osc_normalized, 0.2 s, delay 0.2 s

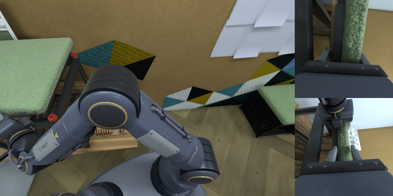R 413 339 481, 84 55 -1, 2 0 100, 44. L 516 471 464, 100 -1 -1, 1 0 100, 76. Base. Camera 41 -23 881, 53 -22 -82, -38 -92 0

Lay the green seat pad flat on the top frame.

[0.013, -0.005, -0.055, 0.009, 0.036, -0.003, 0.47, 0.005, -0.001, -0.062, 0.003, 0.023, -0.002, -0.11, 0.000, 0.000, 0.000]
